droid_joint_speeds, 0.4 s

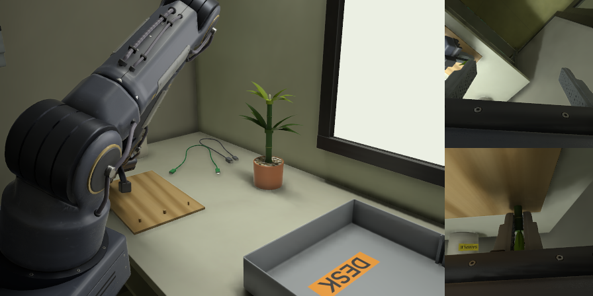R joints 4 57 18 117 2 -22 -55, 477 19 704, 46 54 -71, -76 65 -1, 11. L joints -16 -1 3 101 -19 88 21, 344 207 1030, 0 0 -100, 0 100 0, 110. Torso joints 398. Base. Camera -330 -507 1110, 91 23 -34, 23 -97 -2

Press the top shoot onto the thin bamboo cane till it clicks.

[-0.03, -0.09, 0.00, 0.02, 0.04, 0.05, 0.02, 1.00, 0.00, 0.00, 0.00, 0.00, 0.00, 0.00, 0.00, 0.00, 0.000, 0.000, 0.000, 0.000]
